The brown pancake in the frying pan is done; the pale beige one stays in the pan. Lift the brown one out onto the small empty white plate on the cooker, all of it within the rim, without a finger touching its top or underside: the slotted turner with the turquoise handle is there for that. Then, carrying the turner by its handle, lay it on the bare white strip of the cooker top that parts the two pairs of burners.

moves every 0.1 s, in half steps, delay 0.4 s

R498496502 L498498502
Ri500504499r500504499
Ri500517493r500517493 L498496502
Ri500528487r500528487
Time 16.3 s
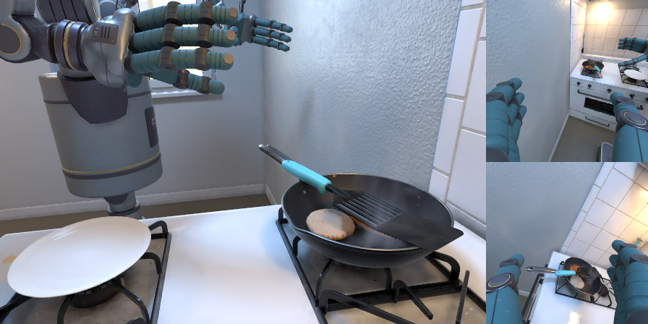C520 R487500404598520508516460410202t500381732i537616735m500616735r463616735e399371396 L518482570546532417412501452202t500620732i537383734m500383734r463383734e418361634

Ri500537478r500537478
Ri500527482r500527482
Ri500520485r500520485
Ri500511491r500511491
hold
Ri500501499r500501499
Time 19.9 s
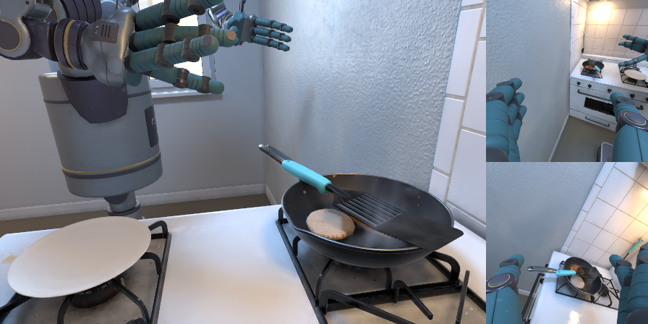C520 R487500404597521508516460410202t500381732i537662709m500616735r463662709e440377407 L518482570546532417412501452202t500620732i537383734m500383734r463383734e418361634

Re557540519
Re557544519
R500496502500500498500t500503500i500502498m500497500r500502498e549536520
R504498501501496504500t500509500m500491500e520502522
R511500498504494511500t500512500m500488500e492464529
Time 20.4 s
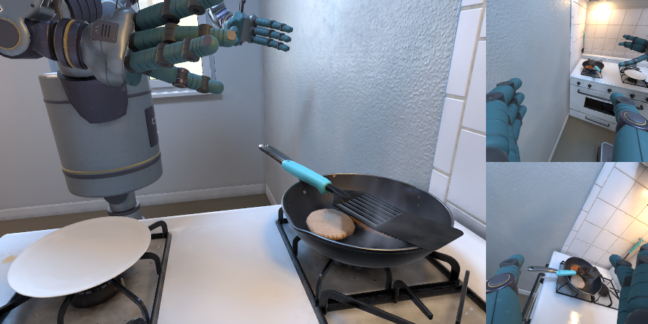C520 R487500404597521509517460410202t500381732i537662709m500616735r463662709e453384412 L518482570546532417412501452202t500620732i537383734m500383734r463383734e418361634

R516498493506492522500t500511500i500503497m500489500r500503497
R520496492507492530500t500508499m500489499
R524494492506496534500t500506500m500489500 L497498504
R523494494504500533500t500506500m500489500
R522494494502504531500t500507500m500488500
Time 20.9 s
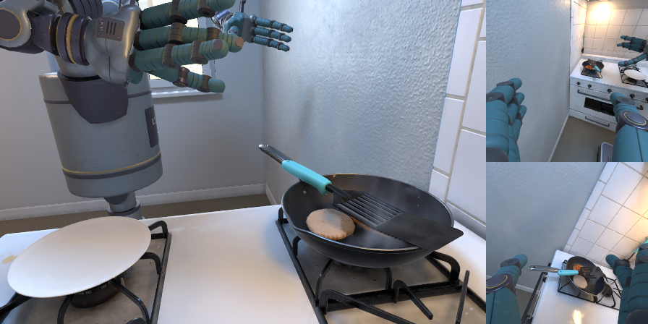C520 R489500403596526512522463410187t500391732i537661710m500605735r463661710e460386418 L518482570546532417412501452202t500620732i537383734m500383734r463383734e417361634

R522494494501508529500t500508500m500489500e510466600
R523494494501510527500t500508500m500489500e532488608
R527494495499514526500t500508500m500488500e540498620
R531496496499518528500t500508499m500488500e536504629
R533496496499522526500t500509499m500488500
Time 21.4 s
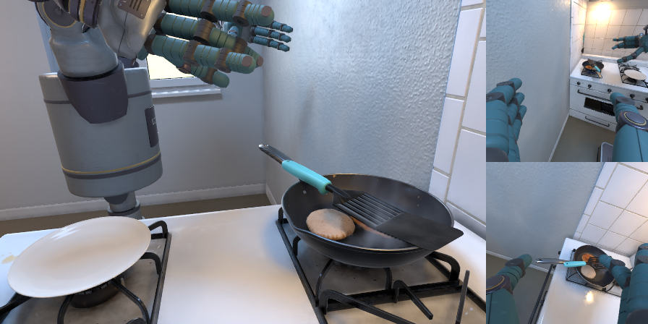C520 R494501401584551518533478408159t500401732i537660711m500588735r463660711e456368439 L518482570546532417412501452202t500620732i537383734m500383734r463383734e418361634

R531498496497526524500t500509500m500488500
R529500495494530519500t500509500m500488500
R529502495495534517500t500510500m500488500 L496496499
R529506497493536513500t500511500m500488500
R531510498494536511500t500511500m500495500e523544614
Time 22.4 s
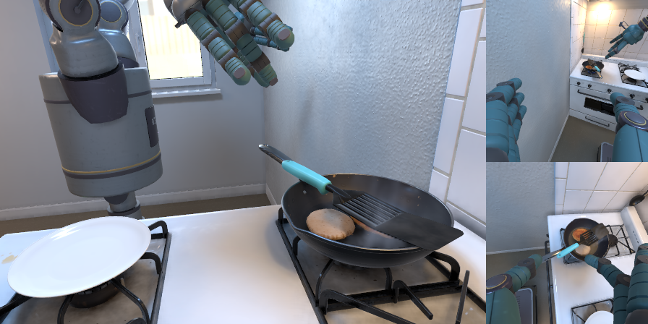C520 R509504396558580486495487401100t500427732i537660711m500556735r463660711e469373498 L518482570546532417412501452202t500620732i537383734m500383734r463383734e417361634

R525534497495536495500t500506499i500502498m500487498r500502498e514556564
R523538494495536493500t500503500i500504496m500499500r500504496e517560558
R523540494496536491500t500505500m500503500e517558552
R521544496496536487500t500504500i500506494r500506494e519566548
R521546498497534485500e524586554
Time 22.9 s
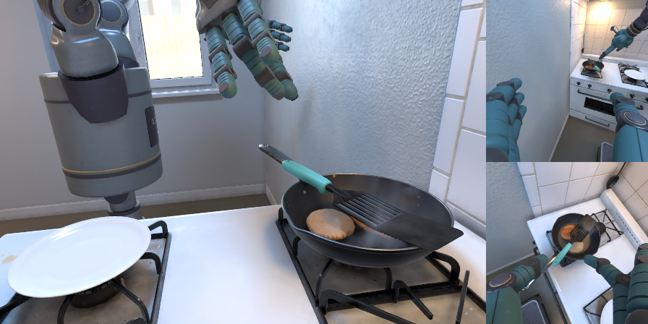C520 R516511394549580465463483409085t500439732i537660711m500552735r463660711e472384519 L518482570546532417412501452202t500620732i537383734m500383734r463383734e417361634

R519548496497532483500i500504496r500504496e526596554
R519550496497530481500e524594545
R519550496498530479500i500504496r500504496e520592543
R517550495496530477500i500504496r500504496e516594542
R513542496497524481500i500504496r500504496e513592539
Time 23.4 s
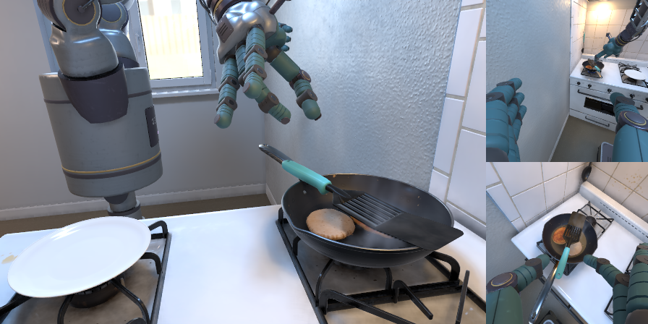C520 R523521392542574448434486426080t500444732i537658712m500552734r463658712e476399531 L518482570546532417412501452202t500620732i537383734m500383734r463383734e417361634

R507534497499516485500i500504496r500504496e508580532
R501518496498508491500i500504497r500504497
R498508498
hold
Ri500506494r500506494
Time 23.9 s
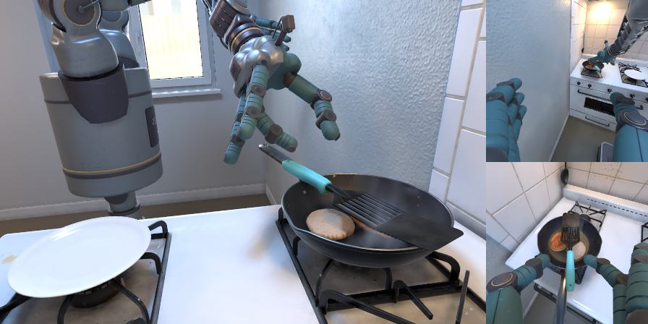C520 R528532390539566436416498446080t500444732i537655715m500553734r463655715e480420542 L518482570546532417412501452202t500620732i537383734m500383734r463383734e417361634

Ri500506494r500506494
Ri500506494r500506494
R496498497i500504496r500504496
R494496497r500504497
Ri500508493
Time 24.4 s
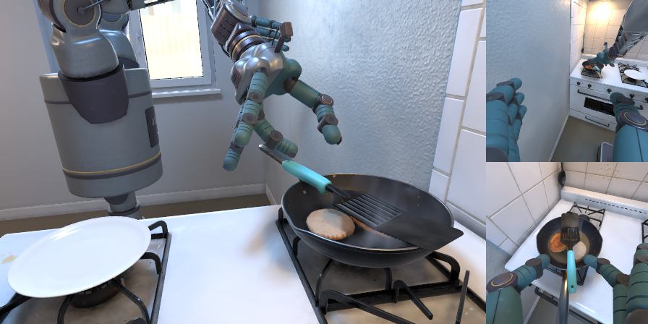C520 R528534390540564434415499448080t500444732i537657713m500553734r463657713e480427545 L518482571546532417412501452202t500620732i537383734m500383734r463383734e417361634

hold
R498498498r500506494
Ri500506494r500506494
R499502496t500504500i500503497m500496500
R502510490502500500500t500510500m500490500
R506524481t500512500m500488500
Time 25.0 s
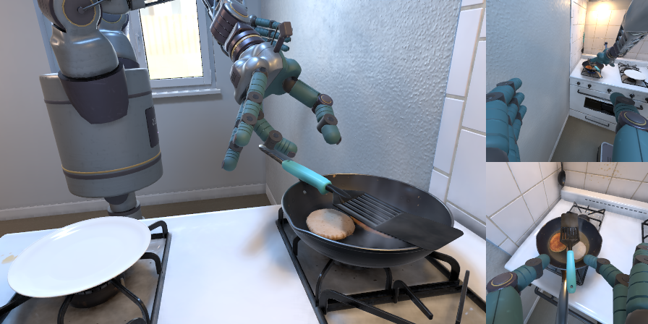C520 R528534390540564434415499448080t500444732i537659711m500553734r463658712e480427545 L518482571546532417412501452202t500620732i537383734m500383734r463383734e417361634

R510538469504500501500t500512500m500488500
R511548465504500501500t500507500m500496500
R510546469504500503500t500505499i500503497m500493498r500505496
R508542477t500501500i500504496m500499500r500506494
R505532487
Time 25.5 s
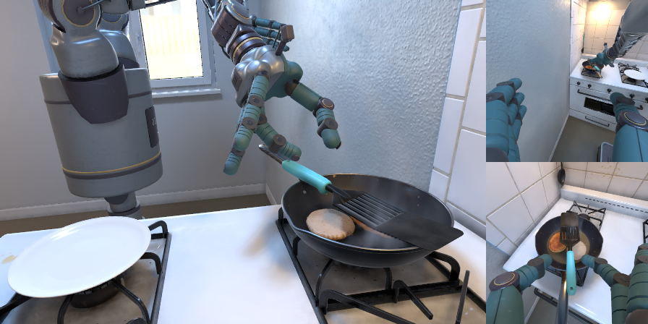C520 R528536388540565435415500448065t500451732i537660710m500545734r463658712e483428542 L518482571546532417412501452202t500620732i537383734m500383734r463383734e417361634

R501526492t500509498i500502498m500488497r500502498
R501520496t500501500i500505495m500500501r500506494
R501512496t500501500m500499500r500507494
R498504498t500508499i500503497m500490498r500504497
Rt500499501i500507494m500500501r500506494
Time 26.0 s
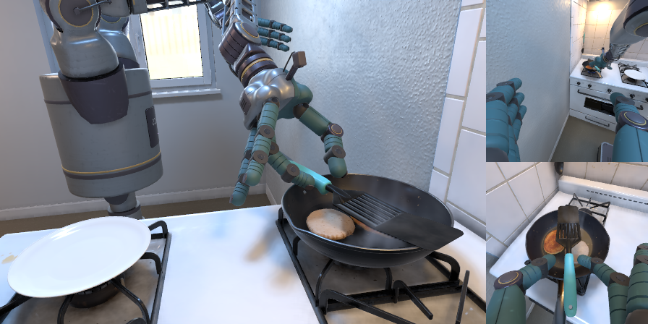C520 R531548381538567436415499448051t500458732i537659712m500538734r463658712e489437534 L518482570546532417412501452202t500620732i537383734m500383734r463383734e417361634

Rt500506499i500504496m500491498r500501499
Rt500497501i500506494m500507502r500503497
Ri500504496
hold
hold
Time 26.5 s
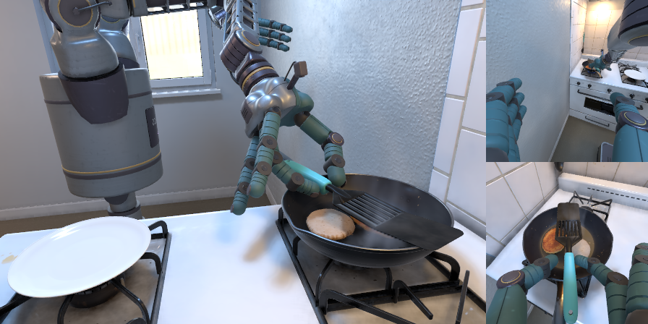C520 R532551381538567436415499448035t500465731i537657713m500528733r463661710e490441534 L518482570546532417412501452202t500620732i537383734m500383734r463383734e417361634

R498496502
hold
hold
hold
R498498498t500501500m500499500
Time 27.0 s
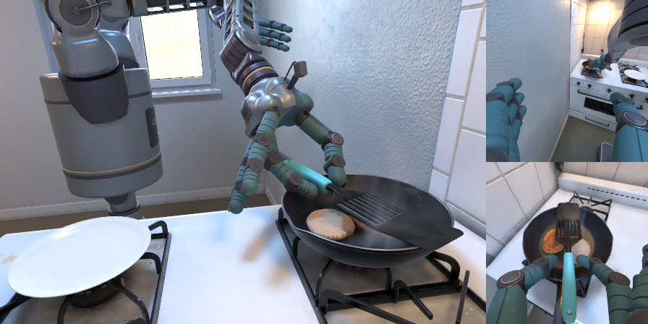C520 R532551381538567436415499448043t500463732i537664706m500534734r463664707e490441534 L518482570546532417412501452202t500620732i537383734m500383734r463383734e417361634

Rt500504500m500495500
hold
Rt500504500m500495500
Rt500504500m500495500
Rt500504500m500495500
Rt500504500m500495500
Rt500504500m500495500
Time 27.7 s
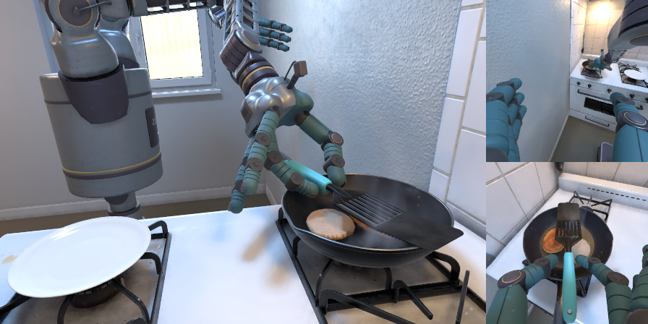C520 R532551381538567436415499448038t500465732i537664706m500531734r463664707e490441534 L518482570546532417412501452202t500620732i537383734m500383734r463383734e417361634

Rt500504500m500501500
Rt500504500
Rt500504500
Rt500504500
Rt500504500
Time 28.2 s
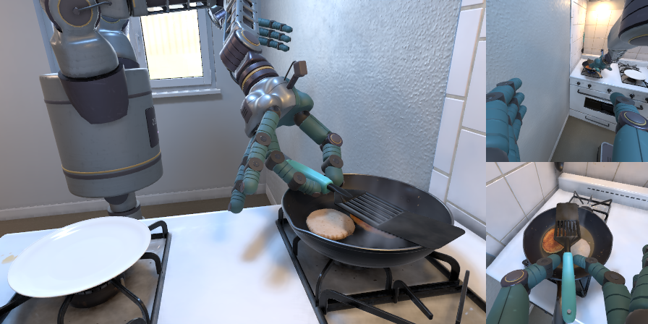C520 R532551381538567436415499448026t500471731i537664706m500525735r463664707e490441534 L518482570546532417412501452202t500620732i537383734m500383734r463383734e417361634

Rt500504500
Rt500504500
Rt500499500m500499500
Rt500505498i500497503m500488496r500497503
Rt500512494i500490508m500477491r500490508
Rt500512495i500490508m500481493r500490508
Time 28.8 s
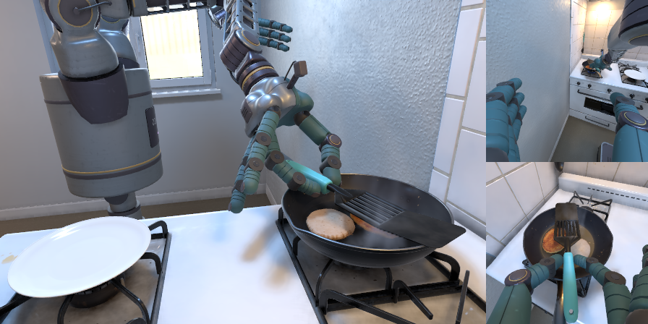C520 R532551381539567436415499448022t500478732i537664706m500527735r463664707e490441534 L518482570546532417412501452202t500620732i537383734m500383734r463383734e417361634

R498490500t500512495i500490508m500482493r500490508
R498480500t500512496i500490507m500481493r500490507
R497466504504500501500i500490507m500480493r500490507
R498454510506502501500t500513495i500489507r500489507
R501448518511504504500t500515494i500489507m500476491r500489507e484386475
R501450529515506507500t500517493i500489506m500472489r500489506e478372465
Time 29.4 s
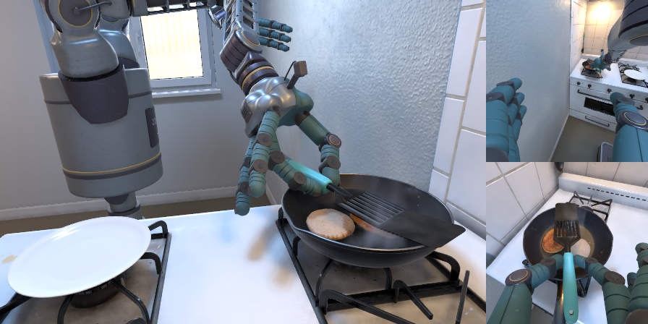C520 R532551381539567436415499448017t500479731i537654714m500524734r463654715e490441534 L518482570546532417412501452202t500620732i537383734m500383734r463383734e417361634

R502452533519508508500t500520492i500489506m500469487r500489506e471358452
R503458529517508507500t500521491i500489506m500467486r500489506e468366443
R500466520513506507500i500490505r500490505e470388441
R501474518511504504500e473406440
R501476516511502504500e472412436
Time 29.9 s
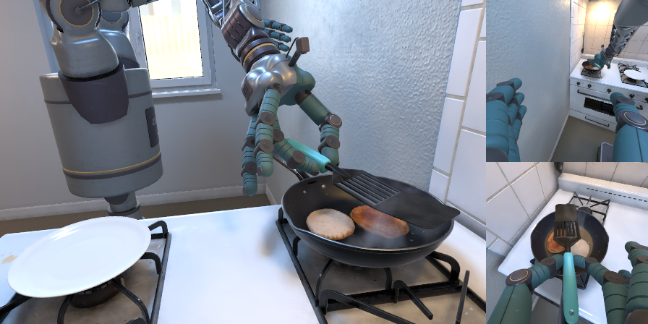C520 R532541385535572440413501450017t500479731i537638725m500524734r463638726e487420530 L518482570545531417412501452202t500620732i537383734m500383734r463383734e417361634

R497478516511504504500e468410425
R497476516509504504500e464412420
R501476516510502502500e472440446
R504472519511502504500e485480495
R500462533519506508500e495518548
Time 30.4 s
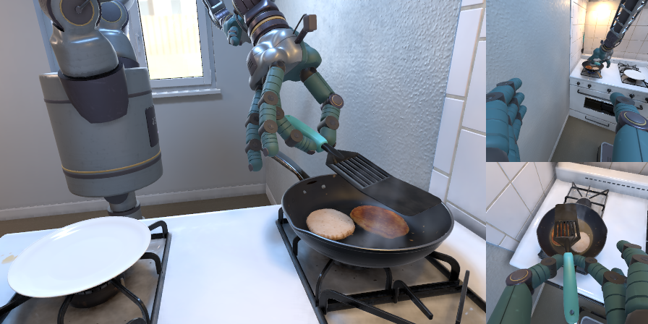C520 R533534392529580447411502454016t500480731i537625731m500524734r463625732e479393518 L518482570545531417412501452202t500620732i537383734m500383734r463383734e417361634

R500448545522510510500e498528565
R499440549526510513500e500524551
R502440545530510516500e506518522
R501450527532506516500e516508479
R503464507533504517500
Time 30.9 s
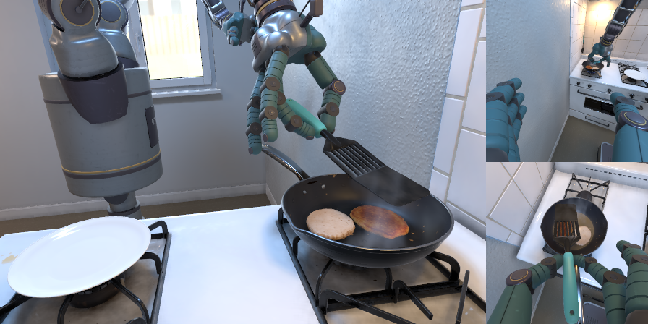C520 R534528398524586455410503458016t500480731i537625732m500524734r463625732e472380512 L518482570546532417412501452202t500620732i537383734m500383734r463383734e417361634

R504478489536500515500
R506482481538498513500
R504484478539498511500
R502482480539500511500
R503484486533500510500
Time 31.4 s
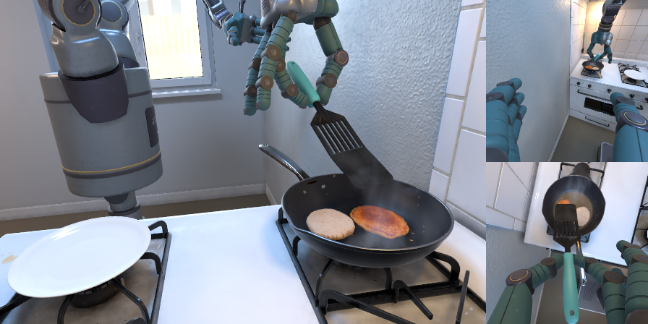C520 R534515408510597477406502466016t500480731i537625732m500524734r463625732e473382513 L518482571546531417412501452202t500620732i537383734m500383734r463383734e417361634

R502488490525498507500
R501492496516498503500
L497498504
hold
hold
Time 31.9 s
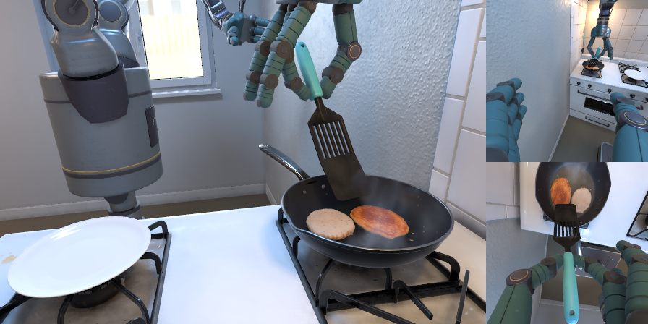C520 R535511404497600507406500467016t500480731i537625732m500524734r463625732e480384485 L518482570546532417412501452202t500620732i537383734m500383734r463383734e417361634

hold
R498496502500500498500 L498496500
R498498500
R502506500499500504500
R507514503500500508500
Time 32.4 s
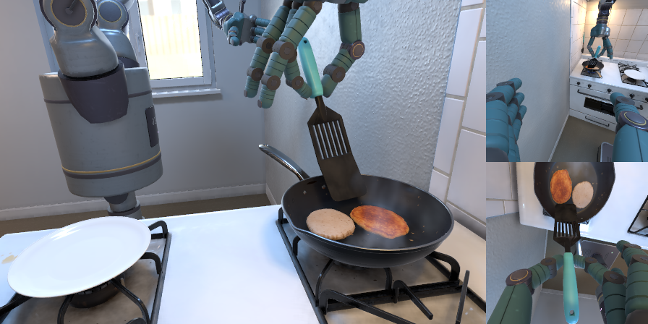C520 R536511404496599514406501466016t500480731i537625732m500524734r463625732e481385479 L518482570545532417412501452202t500620732i537383734m500383734r463383734e417361634

R511522504500498510500
R510522502500498508500
R506520501500500502500
R504514503496500497500e513520509
R507510503493500495500
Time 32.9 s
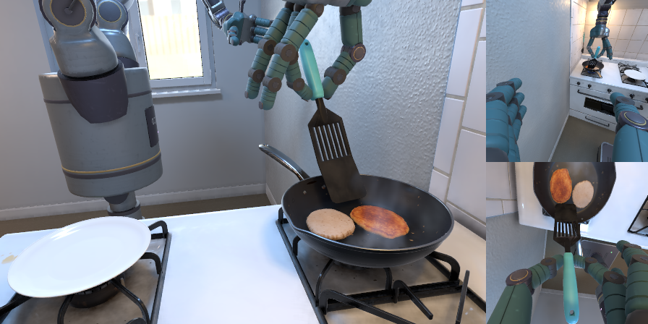C520 R536512404494599515406499466016t500480731i537625732m500524734r463625732e483387478 L518482570546532417412501452202t500620732i537383734m500383734r463383734e417361634

R513510507489500496500
R515518509483500495500
R514530513475500491500
R505538517470498488500
R492542521466496487500
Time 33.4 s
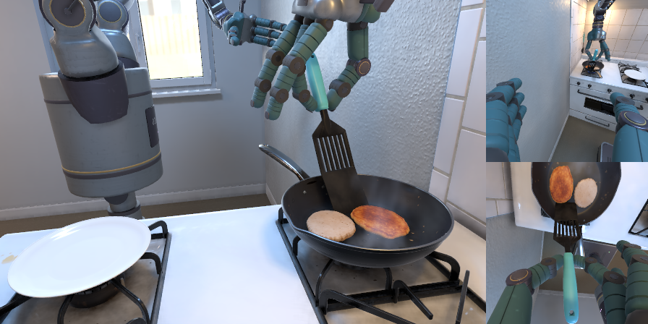C520 R539518404491599513406496466016t500480731i537625732m500524734r463625732e487393479 L518482570546532417412501452202t500620732i537383734m500383734r463383734e417361634

R481544517464492487500
R474546509464490487500
R468550498466490487500e484516586
R465552489468488486500e486512562
R463554479470488486500e489496526
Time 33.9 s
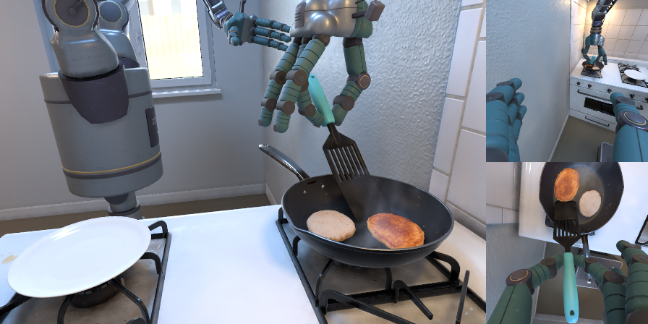C520 R542527407499600492406496465016t500480731i537625732m500524734r463625732e485393497 L519482570545532417412501452202t500620732i537383734m500383734r463383734e417361634

R461546472472488488500e491476482
R468532474481492492500e496470456
R478518477491494494500e498474449
R486512479494496497500e500480445
R483514481494496499500e496470416
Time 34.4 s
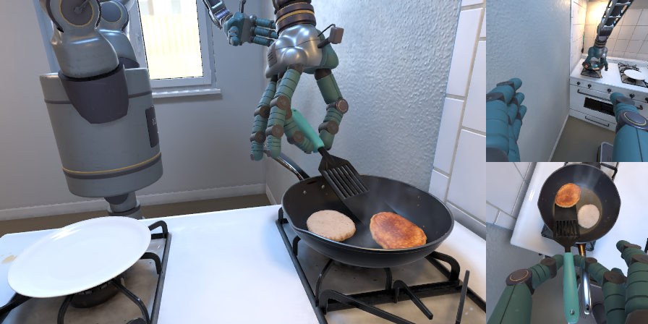C520 R535541405514592464410496457016t500480731i537625732m500524734r463625732e480392513 L518482571545532417412501452202t500620732i537383734m500383734r463383734e417361634

R484512479496498497500e486458381
R486506465498494498500e478458357
R491498449500492498500e476470367
R495492450
R501488462500496498500
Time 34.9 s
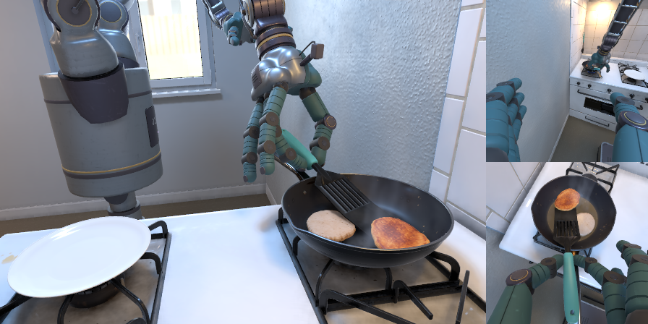C520 R530547399521586454413495451016t500480731i537625732m500524734r463625732e477382496 L518482570545532417412501452202t500620732i537383734m500383734r463383734e417361634

R504488476497498495500
R503490484491500492500 L498498502
R499496496486502489500
R493500505480502486500 L496496501
R489498514477500483500
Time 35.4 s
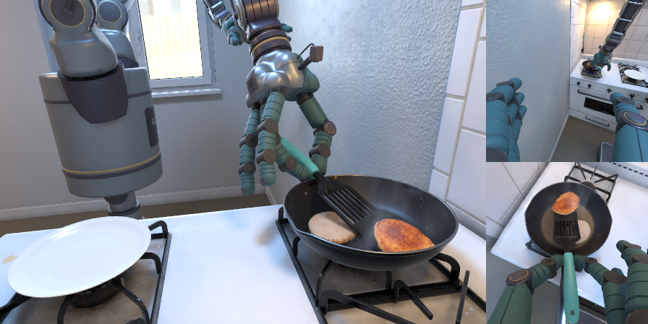C520 R529547389524585453415495447016t500480731i537625732m500524734r463625732e472374469 L518482570546532417412501452202t500620732i537383734m500383734r463383734e417361634

R488488520475500483500
R488468520479500484500
R488450518482500486500
R488444512485500491500
R488450510489500494500 L496496499
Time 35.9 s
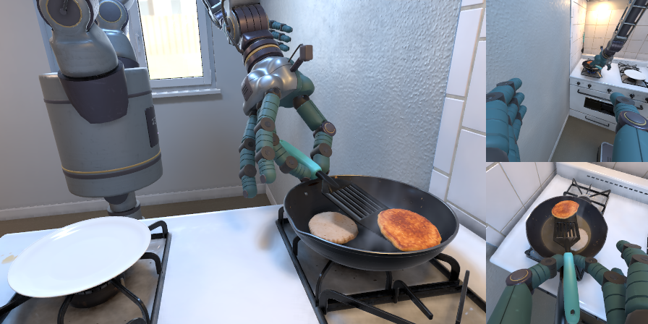C520 R529546388531575442415495448016t500480731i537625732m500524734r463625732e471375459 L518482570546532417412501452202t500620732i537383734m500383734r463383734e417361634

R493470505
R498488502
R498498498498502500500
hold
hold
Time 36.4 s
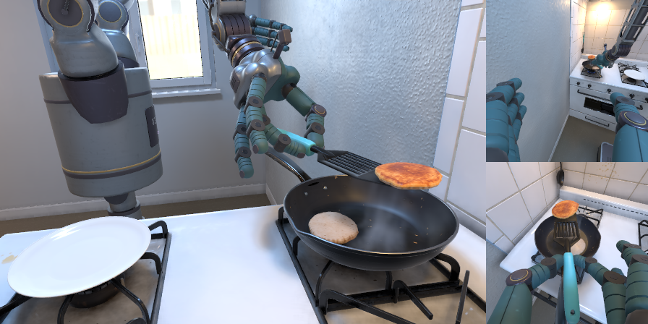C520 R527535392539562432415496448016t500480731i537625732m500524734r463625732e469373463 L518482570545532417412501452202t500620732i537383734m500383734r463383734e417361634

hold
hold
R496496501
hold
hold
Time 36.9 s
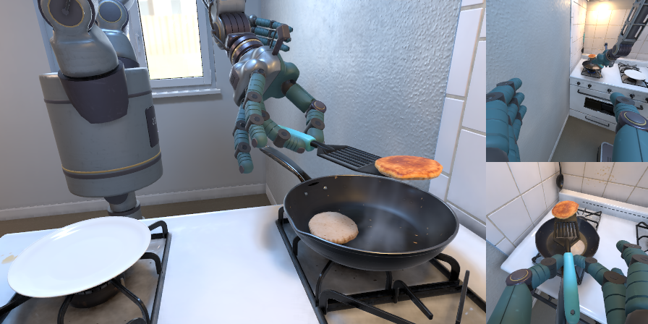C520 R527534392539561431415496448016t500480731i537625732m500524734r463625732e469372464 L518482570546532417412501452202t500620732i537383734m500383734r463383734e417361634

hold
R488496500498504500500
R475496501498510500500
R458496504500520498500
R444496504500526498500
R436498504500530498500
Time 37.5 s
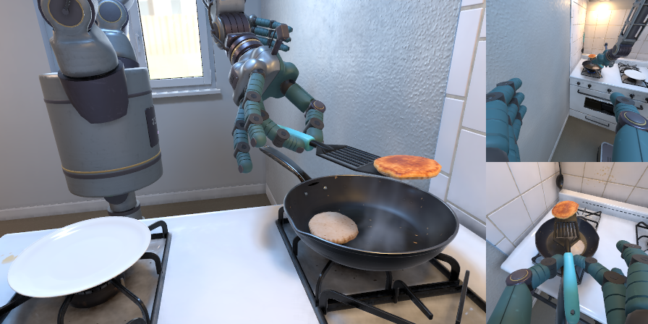C520 R527534392539561431414496448016t500480731i537625732m500524734r463625732e469372464 L518482570546532417412501452202t500620732i537383734m500383734r463383734e417361634

R432498503498532500500
R432498503498534500500
R432498503498534500500
R430498503500536500500
R430498503500536500500
